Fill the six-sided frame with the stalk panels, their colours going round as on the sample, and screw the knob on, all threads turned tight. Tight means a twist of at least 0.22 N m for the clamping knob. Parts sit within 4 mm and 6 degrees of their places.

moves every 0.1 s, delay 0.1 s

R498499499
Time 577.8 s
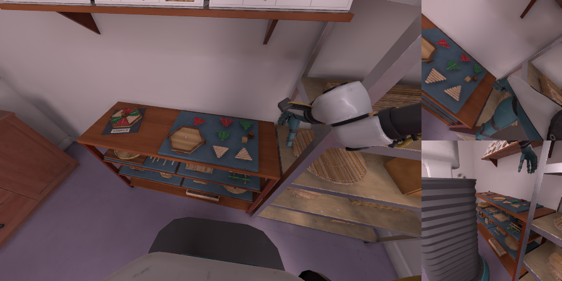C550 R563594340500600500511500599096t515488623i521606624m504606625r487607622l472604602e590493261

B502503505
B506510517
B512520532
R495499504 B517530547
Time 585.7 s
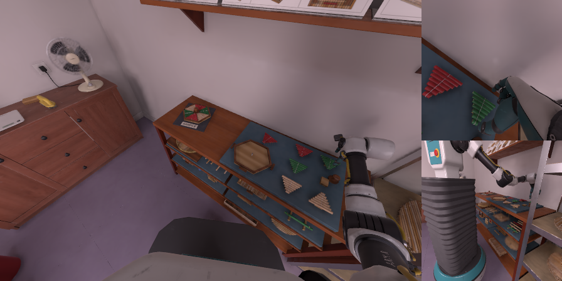C550 R653651351500600500558500582054t515500624i515593626m506544574r490540566l479539560e595608264

R499533497
R499529498i500502500
R499517498
R499505499500501500500
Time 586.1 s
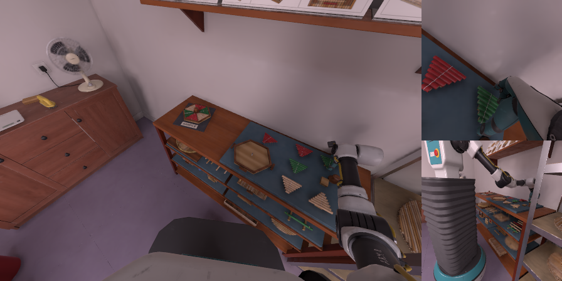C550 R654662350500600500558500581063t515494624i515599626m506544574r490540566l479539560e592610265

hold
R498498499
hold
hold
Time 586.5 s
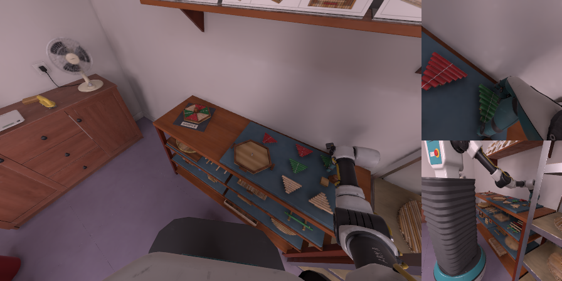C550 R654664350500600500559500581063t515494624i515599625m506544574r490540566l479539560e591610266

hold
Rt500506500i500495500
hold
Rt500506500i500495500
Rt500505500i500496500
Rt500506500i500495500
Rt500506500
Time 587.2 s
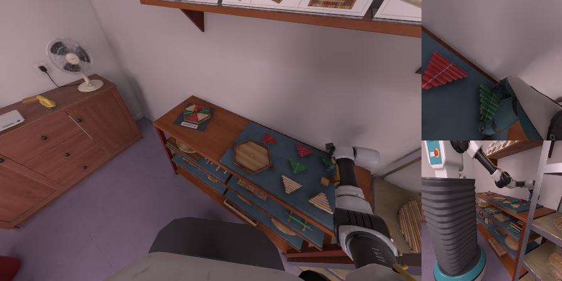C550 R654664350500600500559500581053t515501624i515593626m506544574r490540566l479539560e591610266

Rt500503500i500498500
Rt500507501i500493501m500500498r500500498l500500499
Rt500512501i500487501m500500497r500500497l501500497
Rt500514501i500486501m500500497
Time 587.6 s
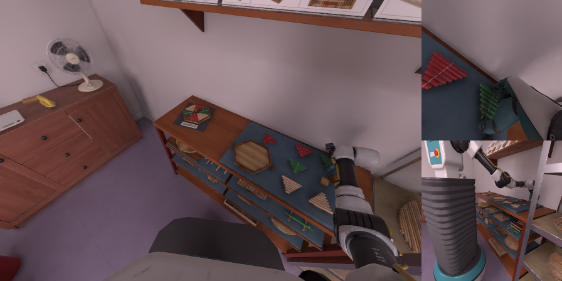C550 R654664350500600500559500581050t515503624i515592625m506544574r490540566l479539559e591610266

R499495499m500500497r500500497l501501497
R497483499500498500500m500500497r500500497l501500497
R491472500500495500500m500500497
R472472503500487500500i501486500m500500497r500500497l500500498
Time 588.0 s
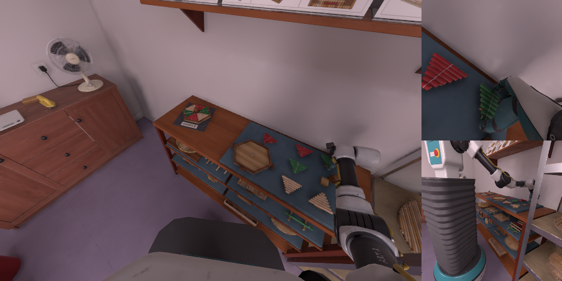C550 R653663350500600500559500581049t515504625i515591626m506544570r490540562l479540556e592610265

R452481506500478500500
R440491508500471500500m500500497r500501497l500500498
R436497509500468500500
R435499509500467501500t501514500i501487501m500500497l500501498
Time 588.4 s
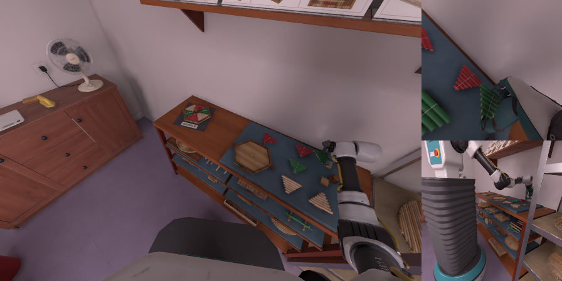C550 R638655352501600500536500593049t515504625i515591625m506544567r491540559l479539554e592613259

R435500509500467501500r499501498
R435499509500468501500
R435500509500468501500m500501498r499501499l500501499
R434499509500468501500
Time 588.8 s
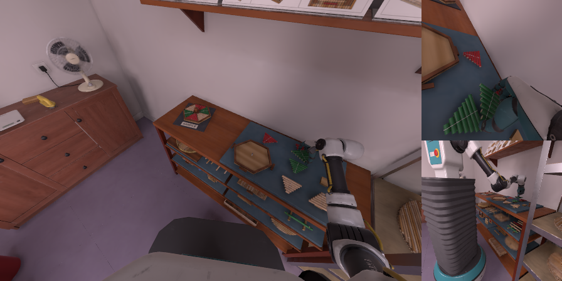C550 R613655356501600500492500600049t515504625i515591626m506544564r490541557l479540552e586618258

R434499509500467500500
R435499510500468500500r500502499l500501500
R436499509499468501500
R436499509499468501500
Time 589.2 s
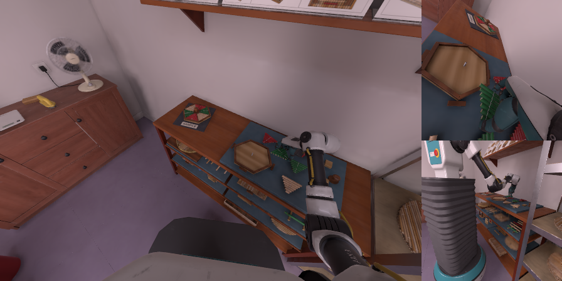C550 R587656359501600500449500586049t515504625i515591626m506545562r490542556l478541551e575621266

R437499509500469500500
R437499509500469500500
R437498508500469501500
R437498508500469501500
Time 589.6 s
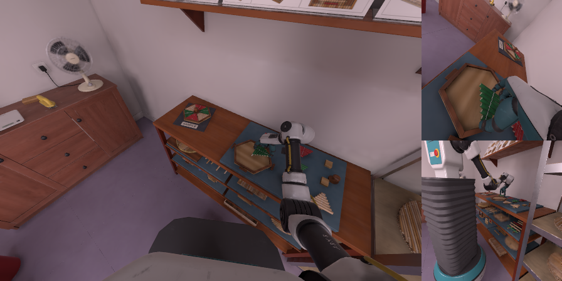C550 R562656363501600500417501556049t515504625i515591626m506545562r490543556l478542551e560620277

R438499508500469500500
R448499507500474500500
R461498505500481500500
R480498502500490500500
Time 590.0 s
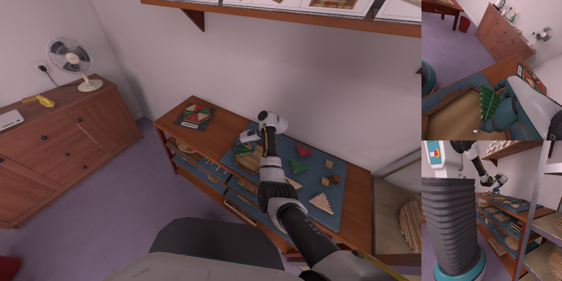C550 R539656366500600500402500518049t515504625i515591626m506545562r490543556l478542551e545613288

R492498500
hold
hold
hold
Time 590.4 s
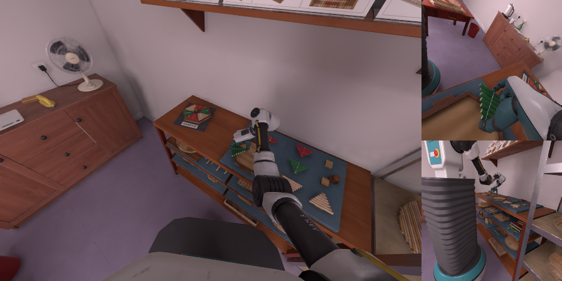C550 R534656367500600500400500509049t515504625i515591626m506545562r490543556l478542551e542611291

hold
R499498499
R500502499
R500509498
R501515498
R501516497
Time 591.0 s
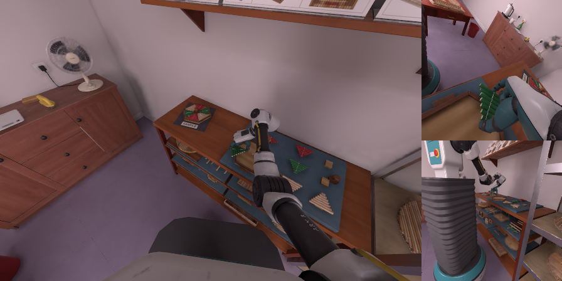C550 R534658367500600500400500510049t515504625i515591626m506545562r490543556l478542551e542611291

R500511498
R499505498
hold
hold
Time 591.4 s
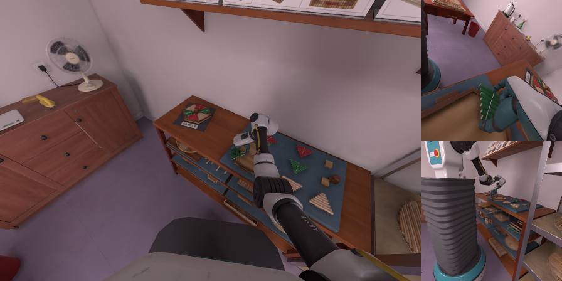C550 R534663366500600500400500510049t515504625i515591626m506545562r490543556l478542551e542611290

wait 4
R499499499
hold
hold
Rt500506500i500493500
Rt501500500i500500501
Rt500498500i500502500
Rt500498500i500502500
hold
Ri500501500
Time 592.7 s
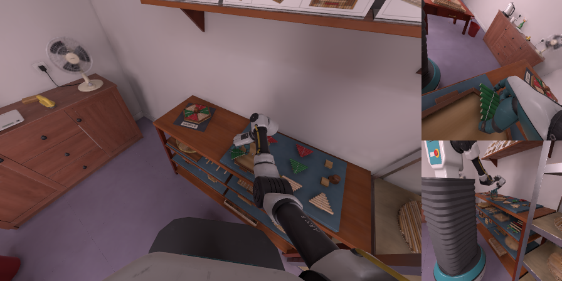C550 R534663366500600500400500510053t515502625i515593626m506545562r490543556l478542551e542611290

R501497499500500497500t500498500m500499503r500499502l500499501
R504493500499500492500t500497500i500501500m500499506r500496503l501498505
R508491499499500489500r500498506l500499504
R511492499499500489500i500501500m500500506r500499504l501498504
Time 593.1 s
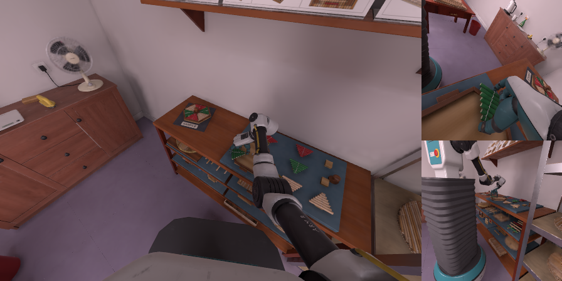C550 R535663366504600500401504510055t515500625i515594626m506544565r490542557l478541552e541611290

R511495497499500492500t500499500m500500506r500500503l501498503
R510497498r500500502l501499503
R509498498m500500503r500500502
R508498499r500500502
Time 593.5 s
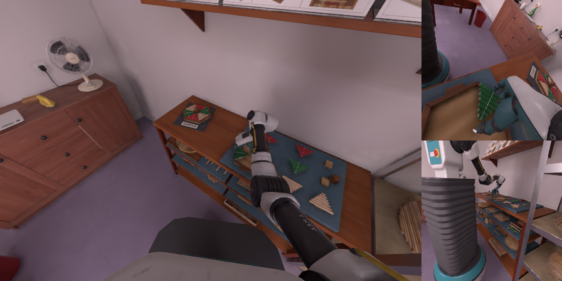C550 R540661366515599499402515510057t515498625i515596626m506544572r490540562l479539557e541611291

R504491499500500504500m500500501r500500502l500500502
R499480499501500512500r500500502
R497477499502500514500r500500502
R498486499501500509500
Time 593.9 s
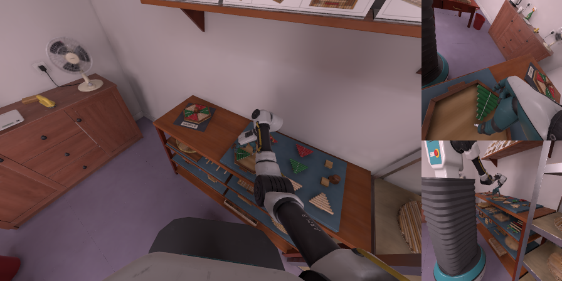C550 R542658365509600499401509510057t515498625i515595626m506544574r490540565l478539559e544611291

hold
hold
hold
hold
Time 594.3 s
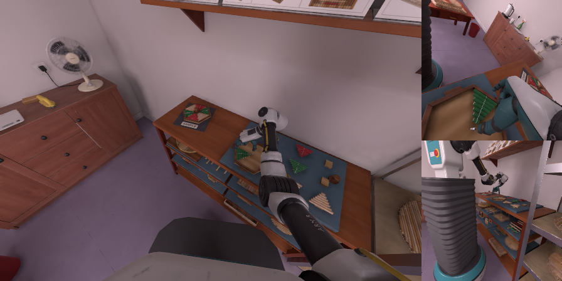C550 R541655366501600500400501510057t515498625i515595626m506544574r490540566l478539560e547611291

R499498499
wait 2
R499496499
R499489499e501490500
R499480499e501480500
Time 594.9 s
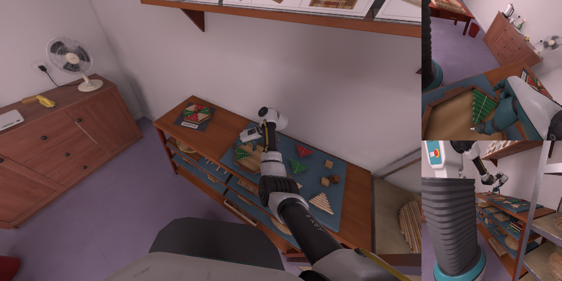C550 R541654366501600500400501510057t515498625i515595626m506544574r490540566l478539560e547611291

R499472500e501473500
R498473499e501474500
R498476499e501477500
R499478499e501478500
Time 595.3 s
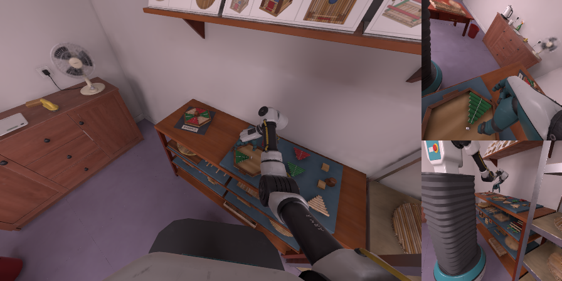C550 R541653367501600500400501510057t515498625i515595626m506544574r490540566l478539560e547610292

R499483499e501479499
R499489499e501483499
hold
hold
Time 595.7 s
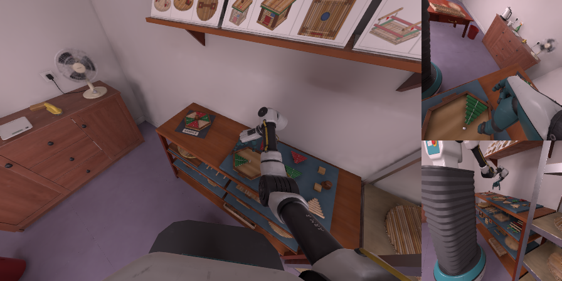C550 R541654367501600500400501510057t515498625i515595626m506544574r490540566l478539560e547610292

R499500499
hold
hold
R511499490500509500500t500496500i500504500
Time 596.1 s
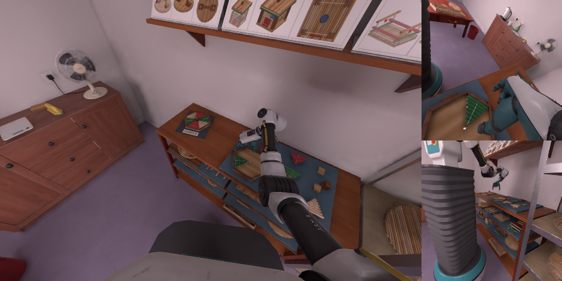C550 R541655367501600499400501510057t515498625i515595626m506544574r490540566l478539560e547610292

R523502480500519500500
R537506468500528500500
R543506463501533501500
R547507460500536501500
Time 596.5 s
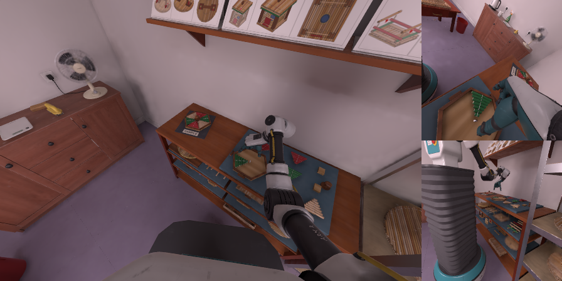C550 R550656361501600500405501531063t515494625i515600626m506544574r490540566l478539560e553619281

R547507460500536501500
R547507460500536500500
R548507460500537500500
R547507460500537500500
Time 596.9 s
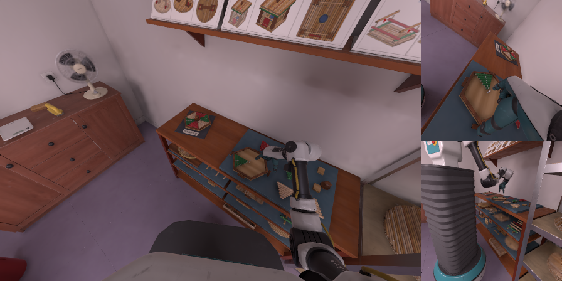C549 R569660346500600500432500573063t515494625i515599626m506544574r490540566l478539560e569629255

R547507460500537500500
R547507460500537500500
R547507461500537500500
R547508462500536500500
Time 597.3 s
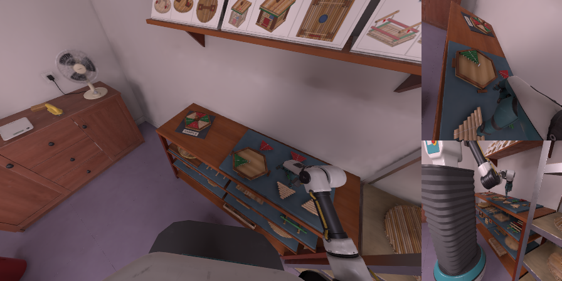C549 R588663330499600500477500597063t515494625i515599626m506544574r490540566l478539560e585624228

R547508462500536500500
R546507462500536500500
R545507463499536499500
R537506470499530499500
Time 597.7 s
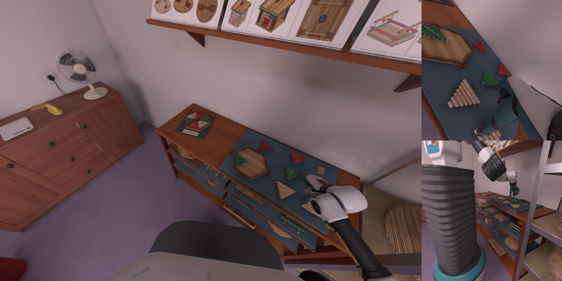C549 R608666315499600501526500597063t515494625i515599626m506544574r490540566l478539560e598610211

R528504478500522499500
R516502488500513500500
hold
hold
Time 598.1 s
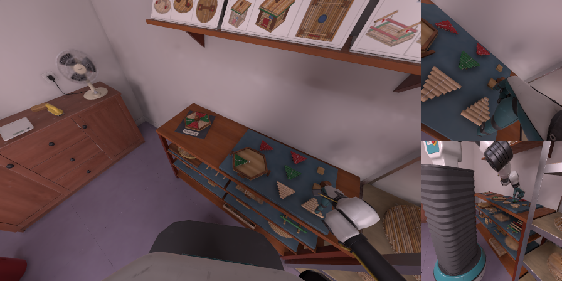C549 R619669305499600501555500584063t515494625i515599626m506544574r490540566l478539560e604601206

hold
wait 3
R500499501
hold
R499499502
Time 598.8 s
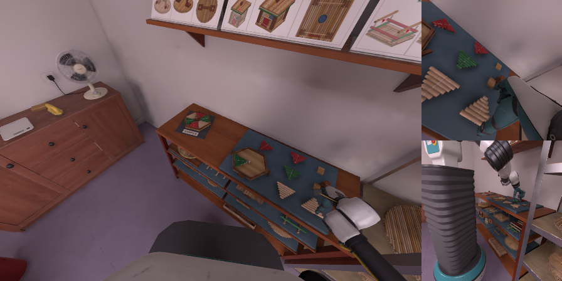C549 R620669305499600501556500583063t515494625i515599626m506544574r490540566l478539560e604601206

hold
hold
hold
R499511500
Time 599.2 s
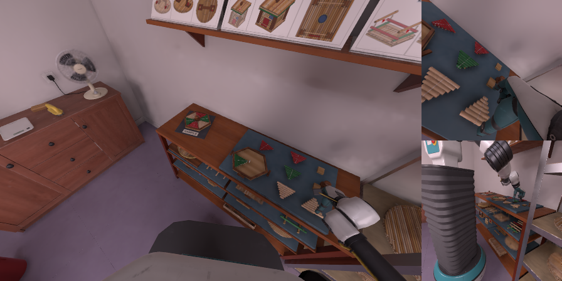C549 R620669305499600501556500583063t515494625i515599626m506544574r490540566l478539560e604601206

R499524500500501499500
R499530500
R498526500
R498516500
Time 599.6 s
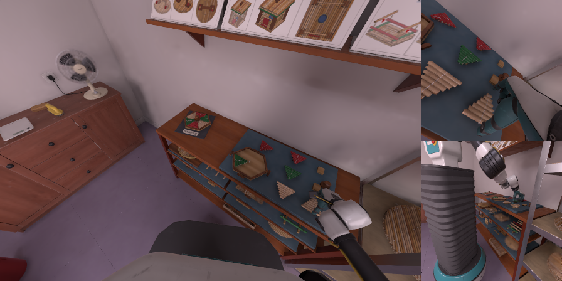C549 R620676305500600501557500582063t515494625i515599626m506544574r490540566l478539560e596611206

hold
hold
hold
hold
Rt500504500i500498500
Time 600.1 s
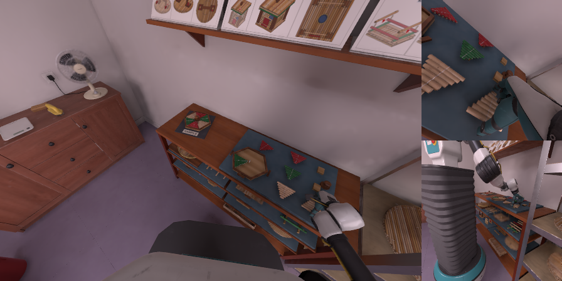C549 R620681305500600501557499582063t515494625i515599626m506544574r490540566l478539560e592614207

hold
Ri500498500
Rt500503499i500497499
Rt500503500
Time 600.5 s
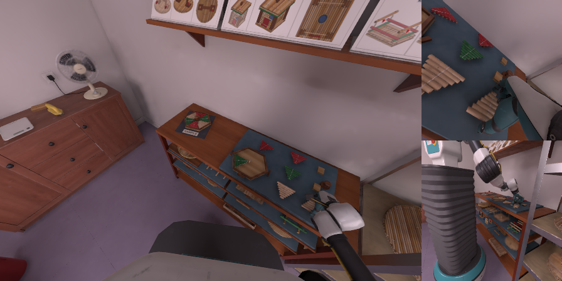C549 R620681305500600501557499582057t515498625i515596626m506544574r490540566l478539560e592614207

Rt500504500i500497500
Rt500505500i500495500
Ri500494500
Rt500504500
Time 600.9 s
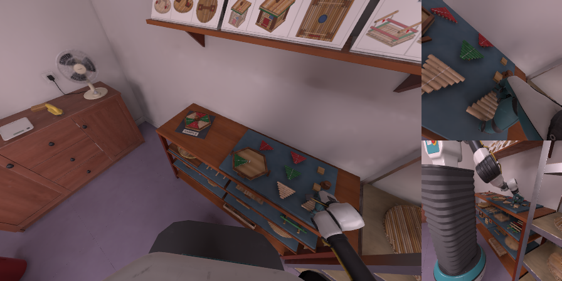C549 R620681305500600501557499582051t515502624i515592625m506544574r490540566l478539560e592614207

Ri500497501
Rt500510501i500493501m500500497r500500498l501500498
Rt501514500i501488501r500500497
R498491501m500500497l501500497
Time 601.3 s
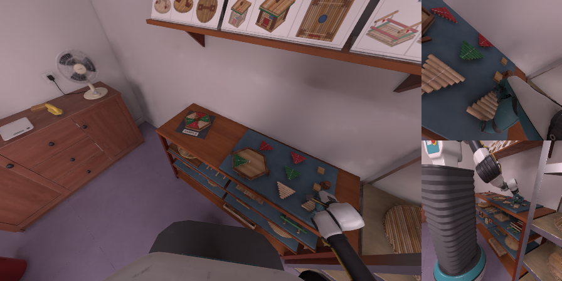C549 R620681305500600501557499582049t515504625i515591626m506544573r490540565l479539559e592614207

R496477503499499500500i501486500m500500497r500500497l501500497
R486471511499493500500t500512500m500500497r500500497
R469478524499484500500m500500497l501500497
R455488535500478500500t500513500m500500497r500500497
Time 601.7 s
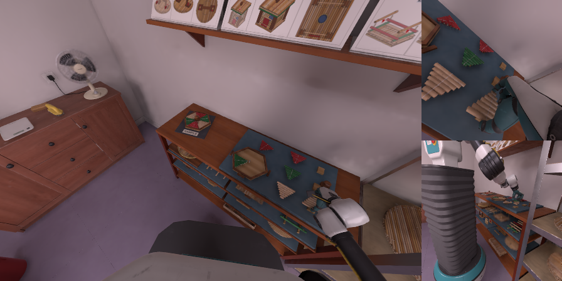C549 R616673308500600500552500586049t515504624i515590625m506544569r490540561l479539556e596611207

R448495540500475500500
R448498540500473500500m500500497r500501497l500500498
R448500540500473501500
R449500540500473501500m500500497l500501498
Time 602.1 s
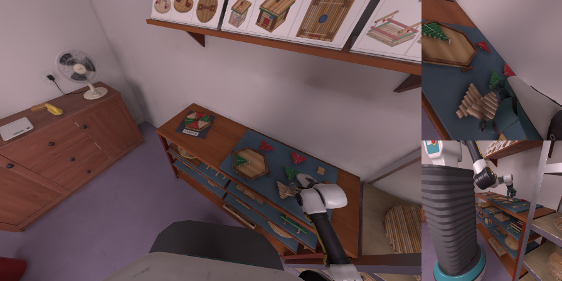C549 R597672322500600500519500598049t515504624i515590625m506544565r490540558l479539553e582625218

R448500540500473500500
R448499539500473500500m500501498r499501499l500501499
R448499539500474500500
R454499535500476500500
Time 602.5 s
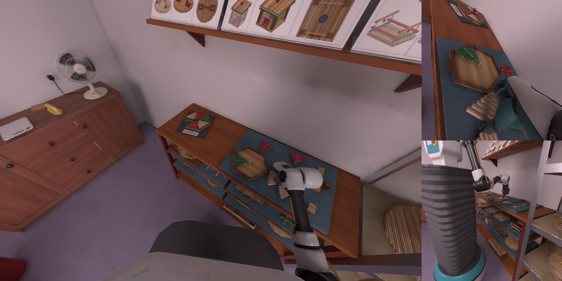C549 R576672338500600500482500598049t515504624i515590625m506544563r490541557l479540552e565633236

R463499528501481500500r500501499l500501499
R475499518501487500500
R488499507
hold
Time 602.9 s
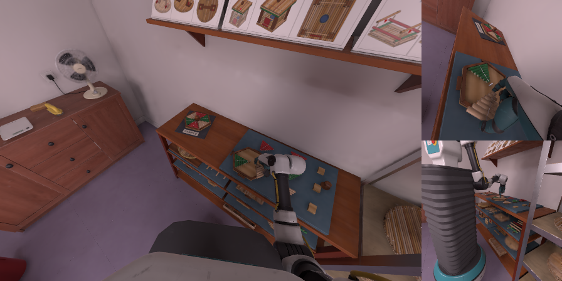C549 R563672348500600500459500591049t515504624i515590625m506545562r490542556l478541551e554634251

R500498499
hold
hold
hold
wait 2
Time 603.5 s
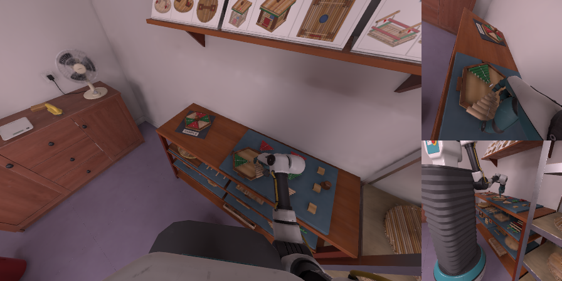C549 R563672348500600500459500591049t515504624i515590625m506545562r490542556l478541551e553634251

hold
R499498498
hold
R499499499
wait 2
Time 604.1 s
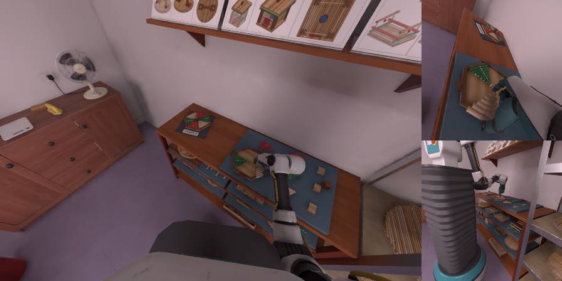C549 R563672348500600500459500591049t515504624i515590625m506545562r490542556l478541551e553634251

R499506499
R498513499
R498517498500499500500
R498515498
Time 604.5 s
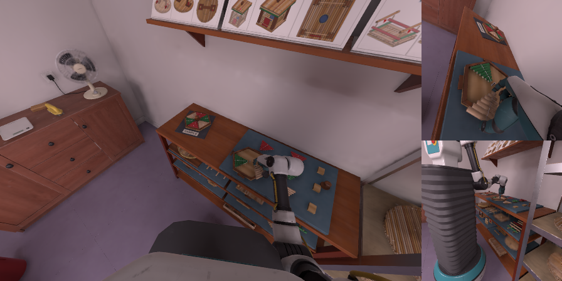C549 R562676348500600500459500591049t515504624i515590625m506545562r490542556l478541551e553634251

R499509499
hold
R499498500
hold
hold
